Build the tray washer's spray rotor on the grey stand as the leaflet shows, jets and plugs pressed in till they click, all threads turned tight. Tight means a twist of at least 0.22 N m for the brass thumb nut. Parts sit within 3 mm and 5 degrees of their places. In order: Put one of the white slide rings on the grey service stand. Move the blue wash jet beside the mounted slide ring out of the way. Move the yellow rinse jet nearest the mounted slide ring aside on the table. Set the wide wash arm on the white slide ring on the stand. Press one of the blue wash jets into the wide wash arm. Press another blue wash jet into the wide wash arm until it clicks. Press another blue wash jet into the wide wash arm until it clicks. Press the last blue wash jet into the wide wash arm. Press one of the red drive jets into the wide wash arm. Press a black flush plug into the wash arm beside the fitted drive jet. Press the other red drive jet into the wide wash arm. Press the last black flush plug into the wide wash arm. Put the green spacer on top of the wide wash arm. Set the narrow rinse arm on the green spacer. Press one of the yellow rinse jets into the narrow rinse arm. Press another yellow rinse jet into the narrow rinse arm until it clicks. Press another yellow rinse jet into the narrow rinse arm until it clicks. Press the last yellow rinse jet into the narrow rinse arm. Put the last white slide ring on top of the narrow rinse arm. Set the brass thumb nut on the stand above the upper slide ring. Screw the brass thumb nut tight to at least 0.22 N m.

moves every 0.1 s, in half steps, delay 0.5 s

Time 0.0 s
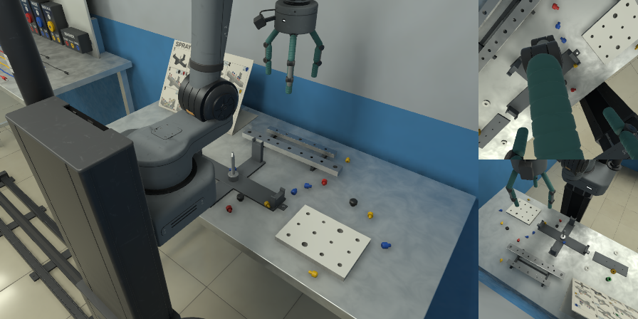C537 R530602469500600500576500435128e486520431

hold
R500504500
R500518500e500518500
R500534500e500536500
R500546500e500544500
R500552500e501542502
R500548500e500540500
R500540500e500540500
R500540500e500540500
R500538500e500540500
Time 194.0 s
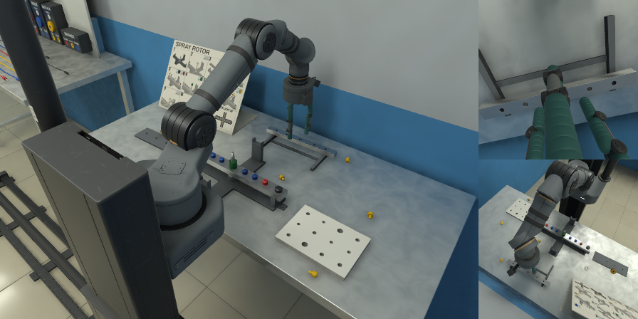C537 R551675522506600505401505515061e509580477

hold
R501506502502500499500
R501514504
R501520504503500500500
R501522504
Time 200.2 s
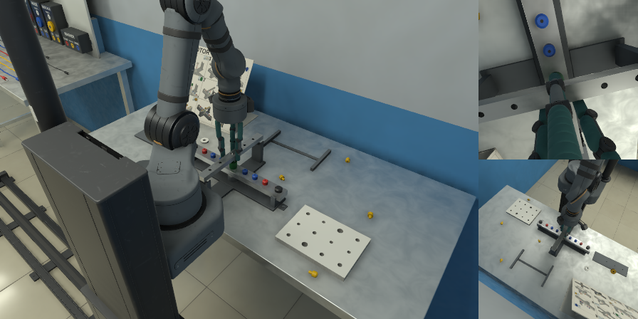C537 R489667476500600501482501402038e469545449

R500500500
hold
hold
R500500500500500500516
hold
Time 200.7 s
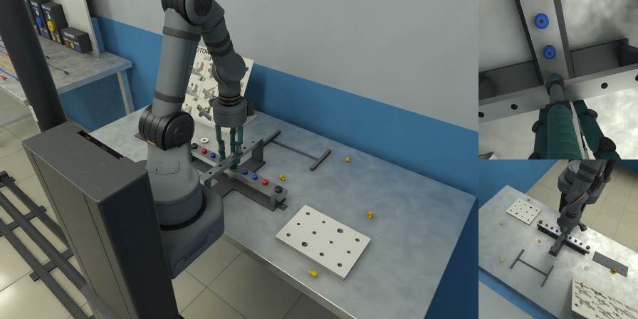C537 R489670476500600501482501402038e469547451

hold
hold
hold
hold
R500496500
R500490500
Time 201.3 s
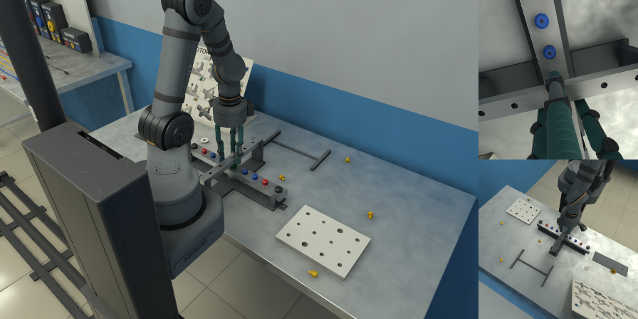C537 R489670476500600501482501402048e469547451

R500478500
R499464498e473490476
R504448499498496501489e471490470
R516436500497490500500e478488466
R541456503496480498500
R572498504494470499500
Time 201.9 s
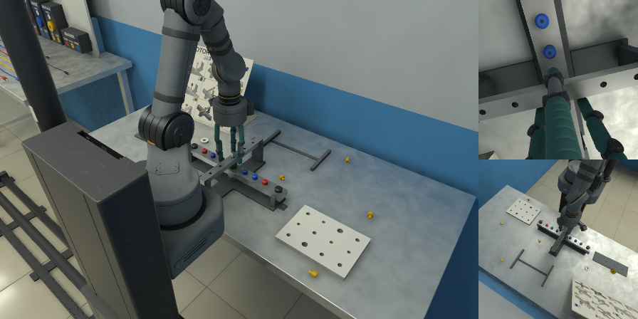C537 R489669476500600501482501402054e467546450

R591534504494466499500
R595554506493464498500
R588564504493462498500
R582570503494462499500
R575572504496464498500
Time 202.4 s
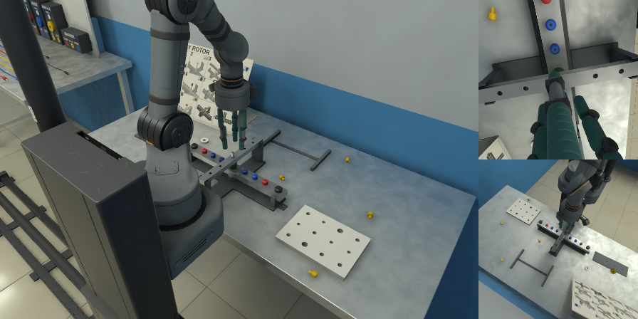C537 R493656476501600500490500400043e463544444

R567570503496468498500
R548556502496474498500
R528538503499482498500
R514520502500490497500
R506508501
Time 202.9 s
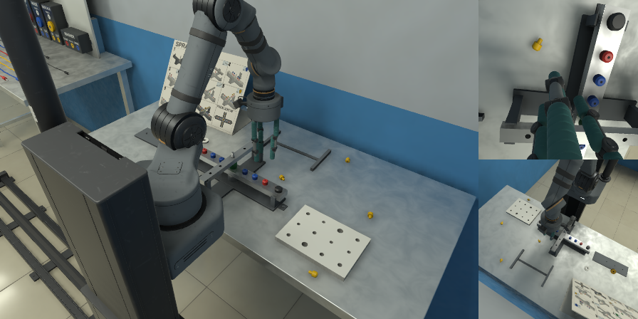C537 R517670477502600493525493403043e487552457

R500502500
R498500501500500500500
hold
R500500500
R503504500500500500485
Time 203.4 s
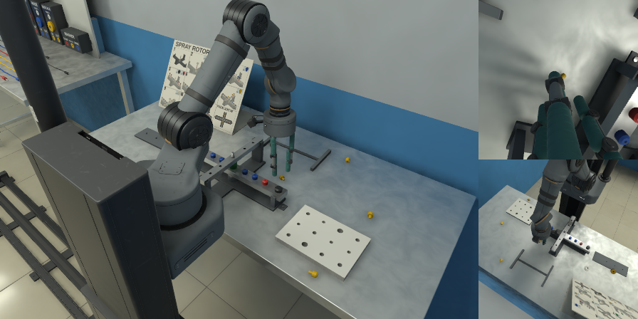C537 R529684478504599490545489411043e501562464

R507510502500498500500
R508516504
R505518503
R501518502
R500516500
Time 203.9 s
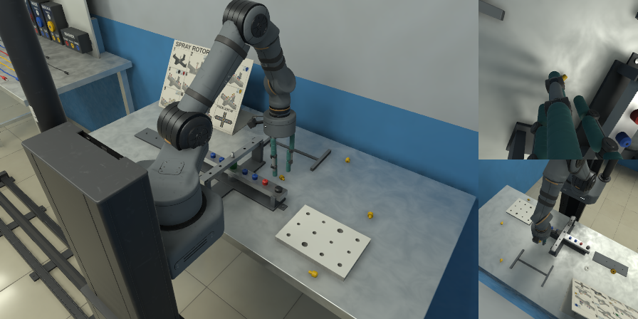C537 R529684478505599490545489411043e500562464

R500514500
R500510500
R500506500500500500480
hold
R500502500
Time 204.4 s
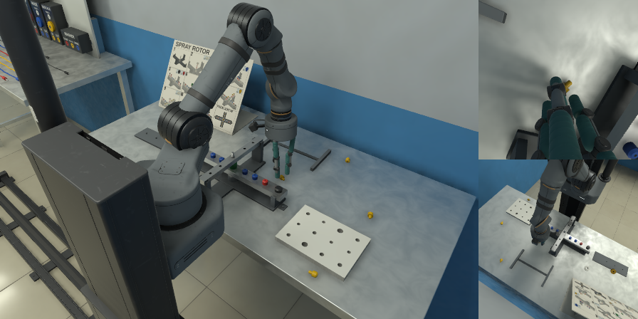C537 R530688478504599490545489412028e503565465

hold
hold
hold
hold
hold
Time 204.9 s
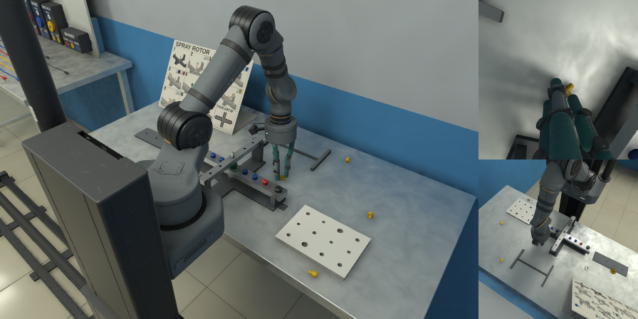C537 R530690478504599490545489412020e504566466

hold
hold
hold
hold
hold
hold
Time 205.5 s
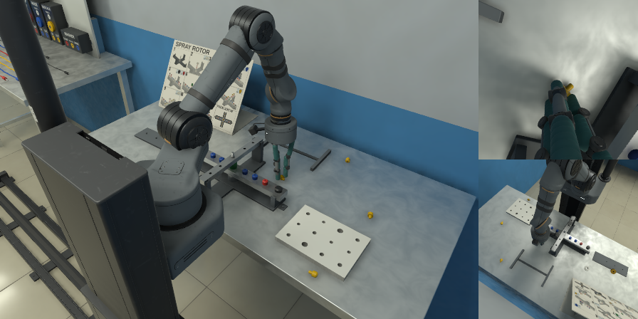C537 R530690478505599490545489412018e504566466

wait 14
R500494500
R498486501501500502500
R496472498499494508500
R491462495499486518500
R479458493500480528500
R468458489500476538500
R460460488501472543500
R456464487504472543500
R455466485507474543500
R452466485509474544500
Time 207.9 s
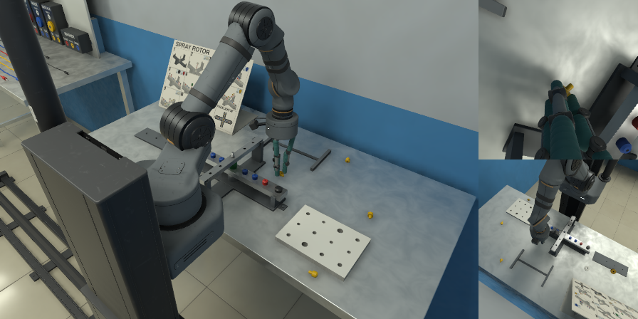C537 R529685478499600490550492414018e504563464

R451470483512474544500
R451472483514476543500
R451472483514478543500
R451474483515478542500
R449476482518480542500
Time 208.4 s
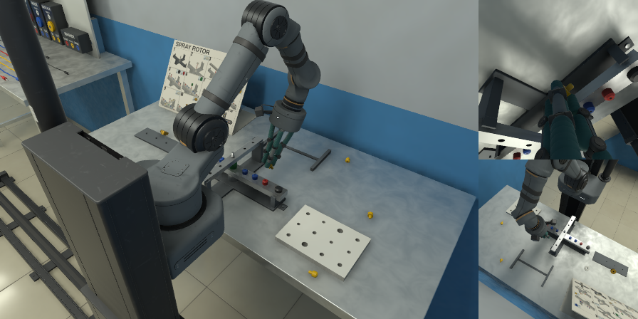C537 R517673474462592488570520431018e514562458

R448478483519482543500
R448478483521484542500
R448480483523484541500
R448482483524486542500
R448486483524488542500
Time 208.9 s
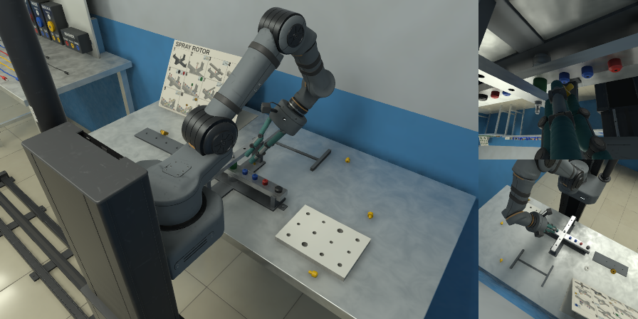C537 R505666470435575488569552451018e522566457

R449490482525492541500
R449494482527494540500
R453502484525496534500
R462508487521498529500
R475510492516498520500
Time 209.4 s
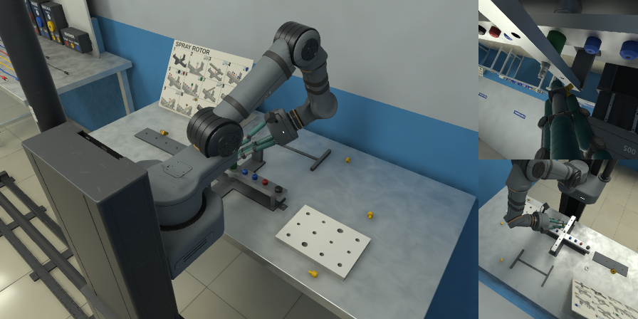C537 R490660466412547489548584475018e531575458

R489510496510500512500
R496506498
hold
hold
hold
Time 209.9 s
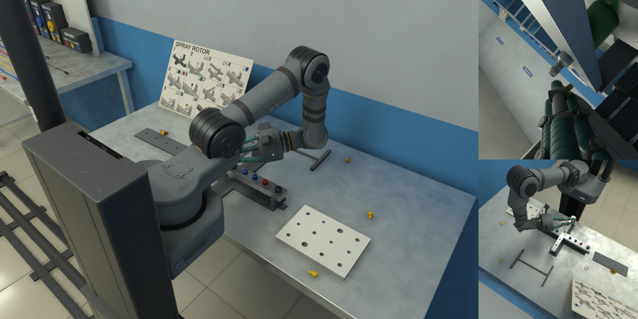C537 R476660461401513492513599500018e540594462

hold
hold
hold
hold
hold
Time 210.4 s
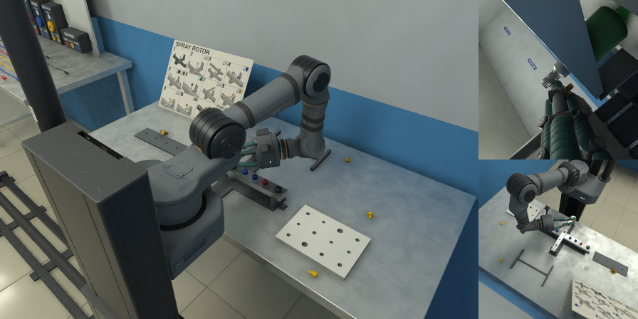C537 R475661461401510492510599503018e540596462

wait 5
R502502486501498502500
R503504472
R503508472
R502510480
R500508490502498499500
R499506498
R498506501
R500508500
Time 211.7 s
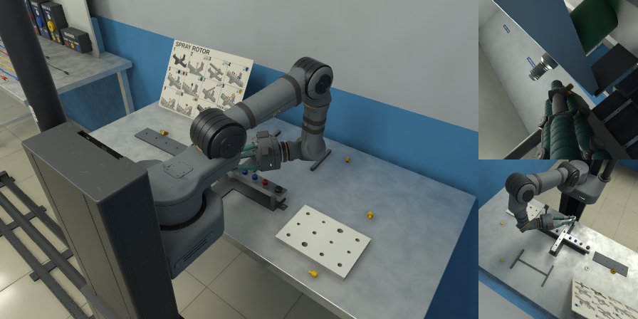C537 R476662457401510492510599504018e542596460

R500508500
R500508500
R500506500
hold
hold
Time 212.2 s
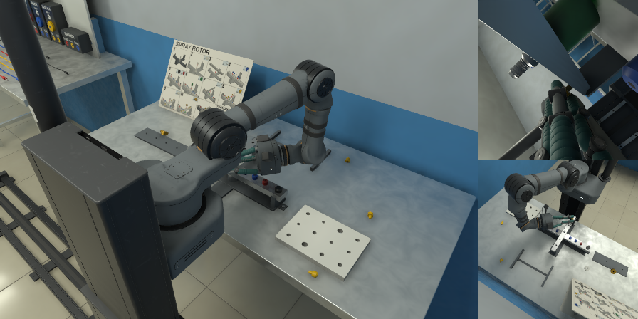C537 R476664456401510491510599505018e543598459

hold
hold
hold
hold
hold
hold
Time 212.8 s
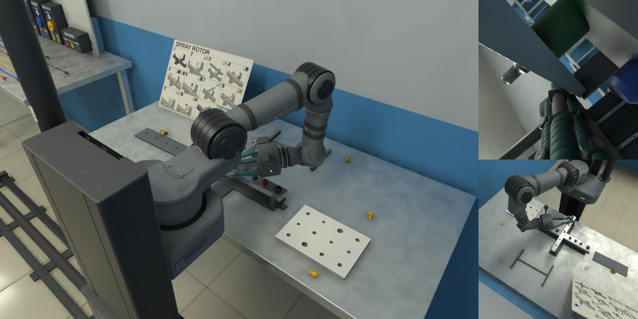C537 R476665456401510491510599505018e543599459

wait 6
R500500500499502498510
R500498500497502500508
R500488500
R500482500500500500482
R494486499
R492494499
hold
R498504501
R500508500
R500508500
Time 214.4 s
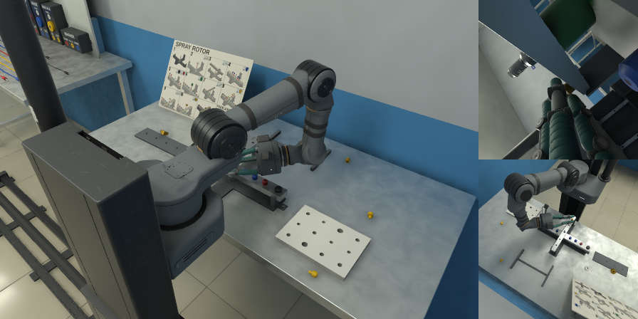C537 R476663456401511492511599503019e543596459

R500508500
R500510500
R500514500
R501516502
R501518502
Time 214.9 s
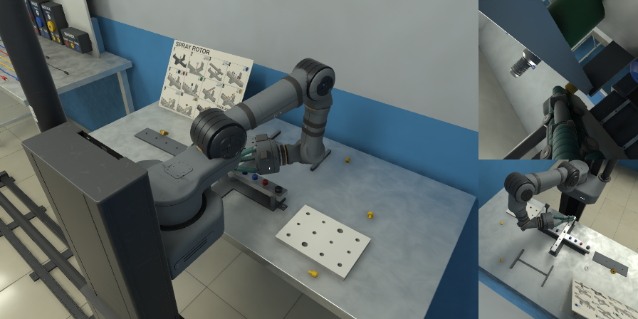C537 R474663455401510492510599503003e543597459

R501522502
R500524500
R500528500
hold
hold
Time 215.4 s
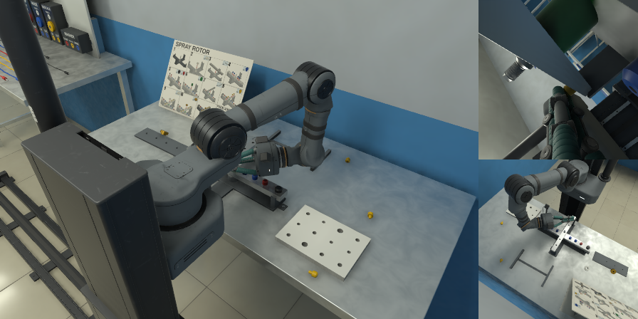C537 R474664455401509492508600503002e543599459

R500520500
R500512500
R500504500
R500496500
R500494500
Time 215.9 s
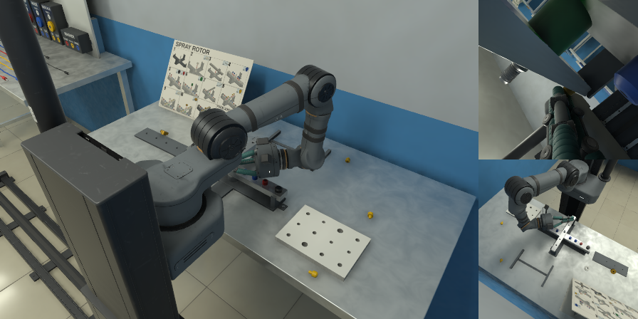C537 R475664455400506493506600502002e544601459

hold
hold
hold
R498492501
R503484503502500499540
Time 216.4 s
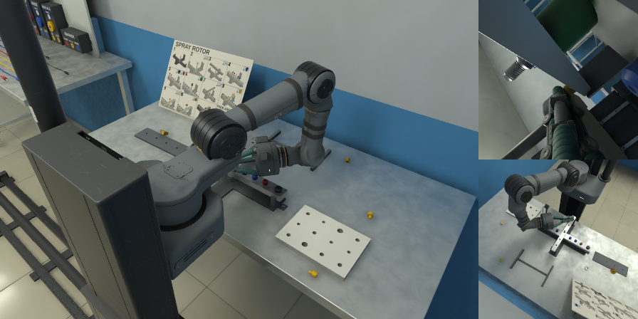C537 R475664455401510492509600503003e543598459

R519476508507500492540
R541474513513498484539
R567480523521498475500
R589494534526498469500
R600504535528494467500
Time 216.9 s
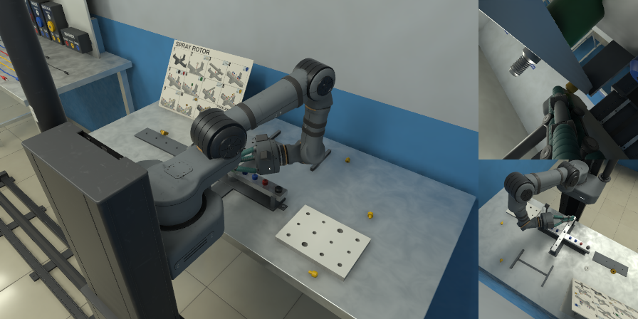C537 R474662456401511492510599504003e542595459

R601512537527494466500
R600518538527492466500
R600522535528490465500
R601526537527488463500
R603526535524488463500
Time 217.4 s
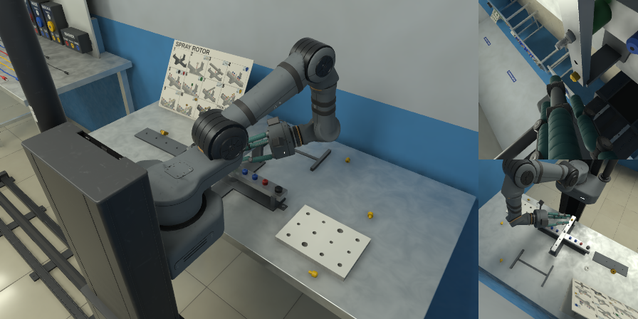C537 R489657460405530494529594518037e539581454

R601528537522486464500
R601530537522486464500
R601532537523484461500
R603532535520482461500
R603532535517482461500
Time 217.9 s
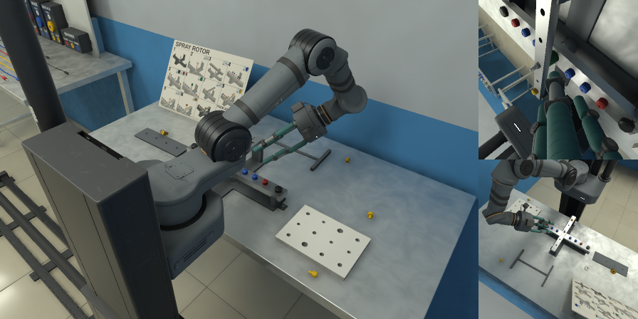C537 R519662471423564498556569545043e539576450

R603532535517480461500
R603532535516480459500
R603534535513480459500
R602534538512478460500
R601536537512478460500
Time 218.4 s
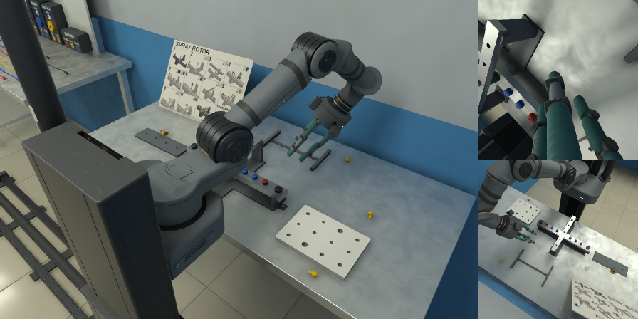C537 R544669479446584502566541564043e540578451

R594534535508478463500
R583530531505482465500
R562524522504488473500
R537516514502492483500
R518508506501496492500
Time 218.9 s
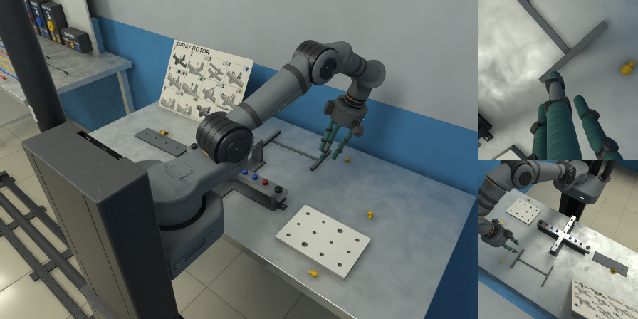C537 R575678489482598506559506581043e542586455

hold
hold
R500502500
hold
hold
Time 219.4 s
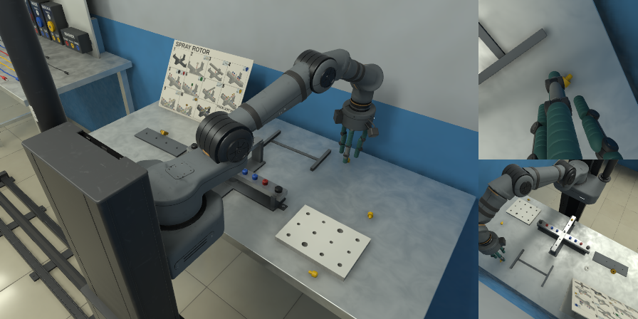C537 R592684495504600508547491588043e543591457

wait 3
R498504501502490499485
R500506503502482499500
R500508503500484500500
R500512503500490500500
R498514501
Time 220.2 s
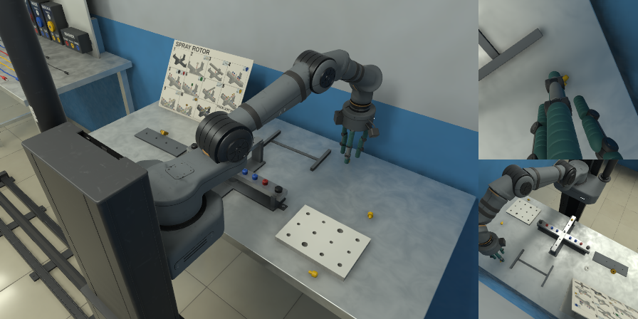C537 R592684495505600509547490588043e543591457

R498516501500498500500e497510505
R500518500e497512505
R500516500
R502512499
R502508499500500500480
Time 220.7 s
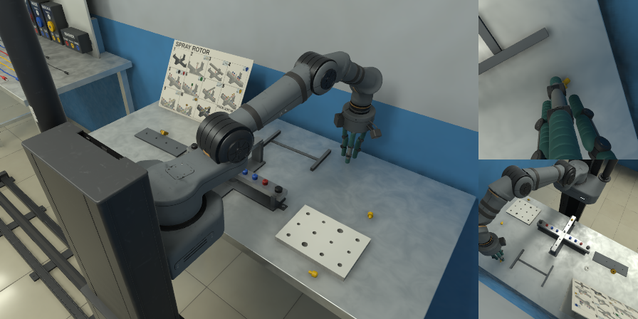C537 R592686496504599510537490592028e543592457

R500504500
R498502501
R498502501
R500502500
hold
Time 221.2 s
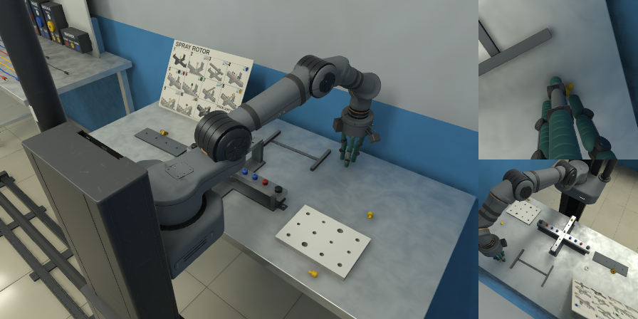C537 R592690496504599510536490593028e543594458

hold
hold
hold
hold
hold
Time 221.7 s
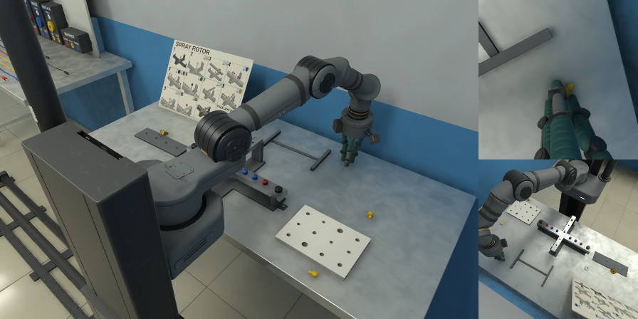C537 R592691496504599510536490593019e544595458

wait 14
R500496500
R500486500501502502500
R493470501502506506500
R482460499504512515500
R460454498506522526500
R441454496506530536500
R429456498505534542500
R423458497503534546500
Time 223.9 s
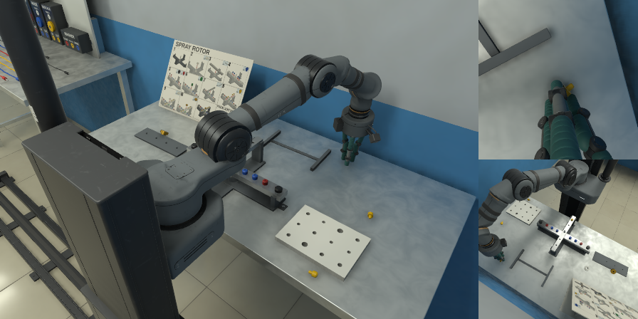C537 R592688495503599510538489592018e543594458

R421464497499534547500
R419468495496532547500
R419470495493530546500
R418472494492530547500
R418474494490530549500
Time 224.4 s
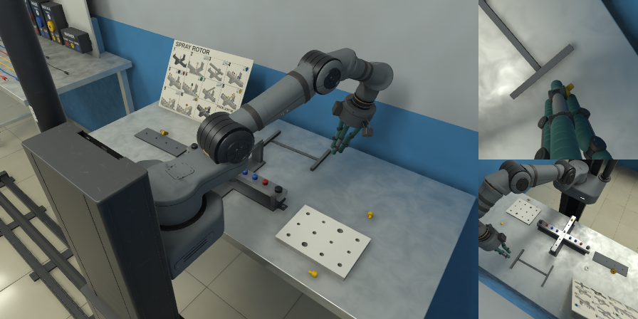C537 R578676495479596518561499579018e545589454

R418474494488528548500
R417476495485524548500
R417478495483522549500
R417480495480520549500
R418482494480518549500
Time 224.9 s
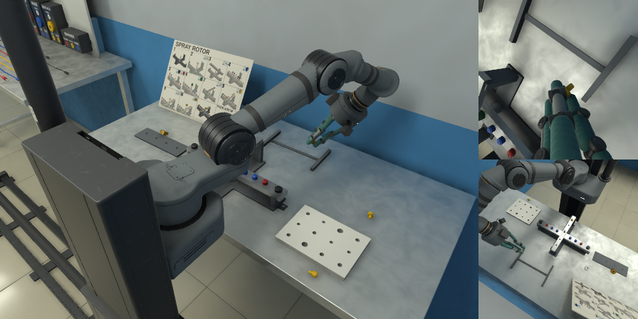C537 R556668495447581526576532557018e547588450

R418484494478516549500
R418486494478512549500
R418492494476510547500
R419496495475508546500
R429502495475504543500
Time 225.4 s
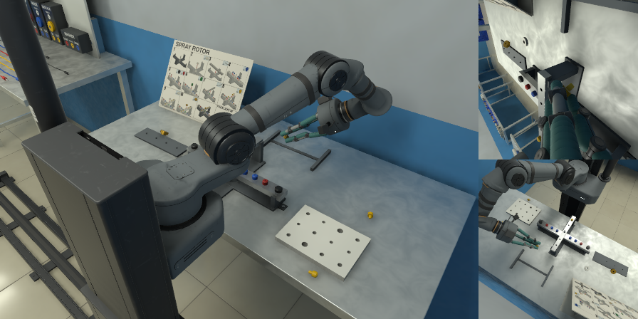C537 R534662494422555530563570533018e548588448

R442508495480502536500
R462510497487502526500
R479510499493500513500
R492506499497500505500
R497502500498500501500
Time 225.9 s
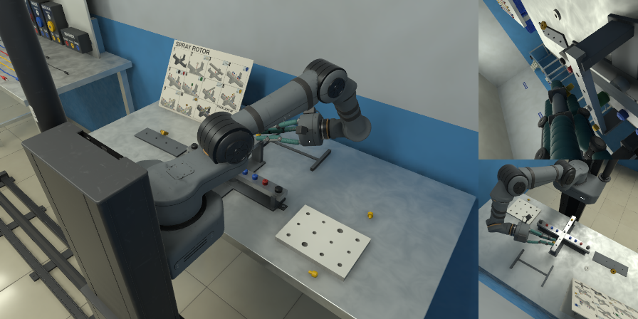C537 R511659493408523531527596510018e548594452

hold
hold
hold
hold
hold
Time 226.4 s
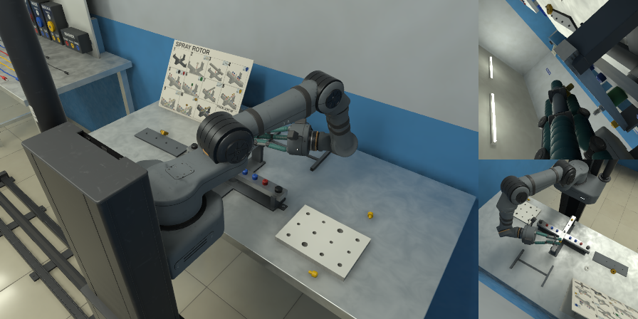C537 R504661492405510531510599501018e548603455

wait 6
R497502487
R494502477
R493502475502500499500
R494504479502498499500
R496506485
R498508491
R499508496
R500506497
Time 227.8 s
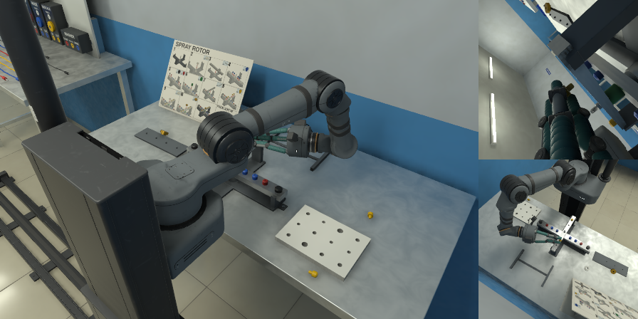C537 R503661490405510531510599500018e549602453

R500506500
R500508500
R500508500
R500508500
R500506500
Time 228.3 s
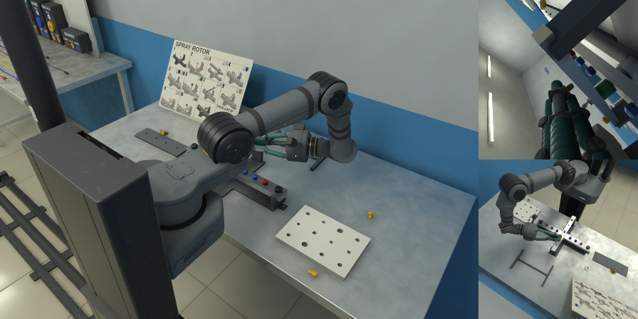C537 R502663486405510530511599501018e550603452

hold
hold
hold
hold
hold
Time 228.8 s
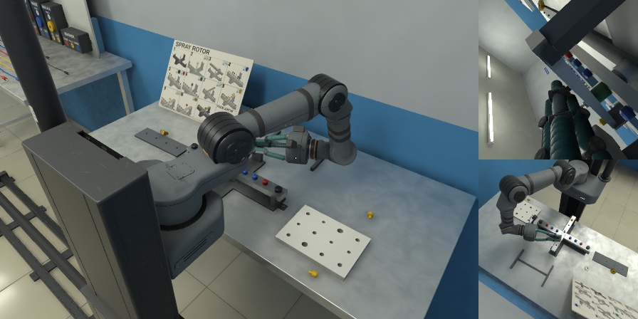C537 R502665486405510530511599501018e550605452

R501498502
hold
hold
hold
hold
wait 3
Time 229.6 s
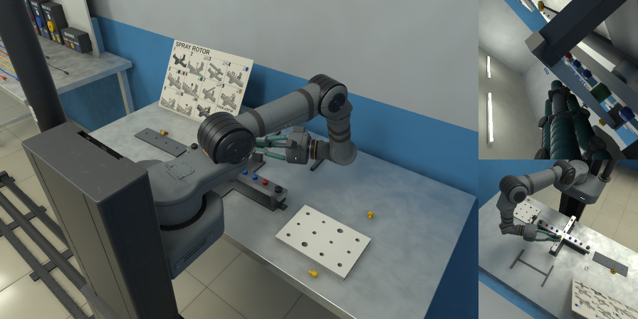C537 R502665486405510530511599501018e550605452

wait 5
R500500500500500500510
R500498500500500500508
R500490500
R498482501500500500481
R496486501
R491494502
R494500502
R498504501
R500508500
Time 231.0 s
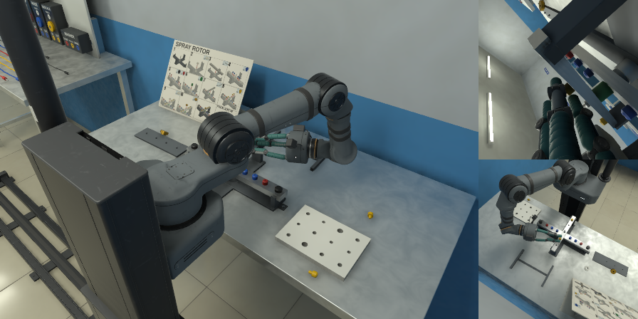C537 R502663486405510530511599501023e550603452

R500510500
R500510500
R502512499
R502516499
R500518500
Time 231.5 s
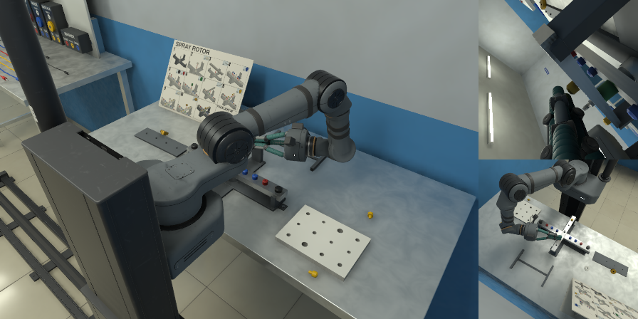C537 R501663487405510530511599501002e549602453

R501522502
R500524500
hold
hold
R500518500
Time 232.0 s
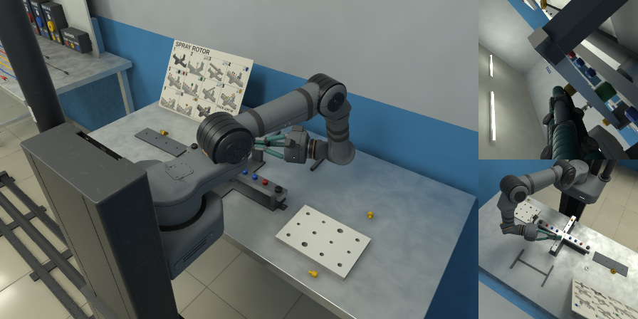C537 R501664486405508531509600501002e550604453

R500512500
R500504500
R500496500
hold
R500496500
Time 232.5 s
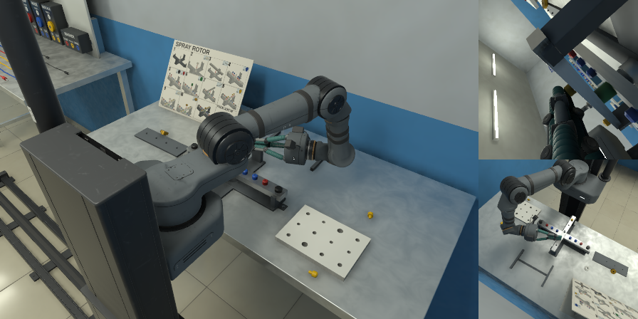C537 R501664486405507531507600501002e550606453

hold
hold
R501490502499500498500
R506480498496500498540
R526474484481500492540
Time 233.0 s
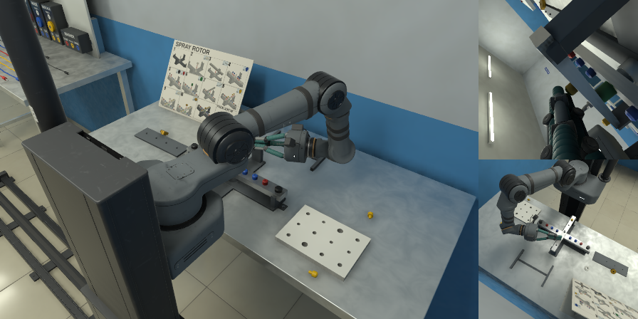C537 R501663486405510530511599501002e550603453

R550474473465502485540
R570484462452506479535
R579500455448508477500
R583510454448512477500
R585516455448514477500
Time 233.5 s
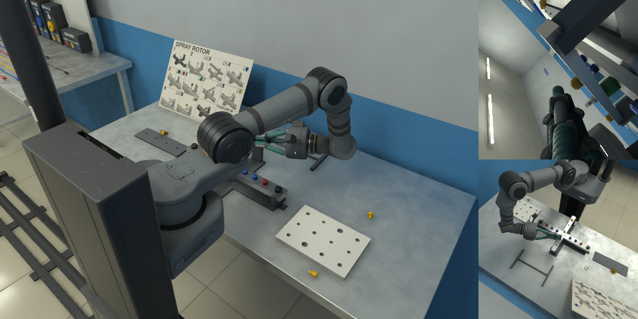C537 R502660486405512530512599498005e549600452

R583520454450518476500e495482478
R583524454452520475500
R580526456452522472500
R582528455455524472500
R583530454458528470500
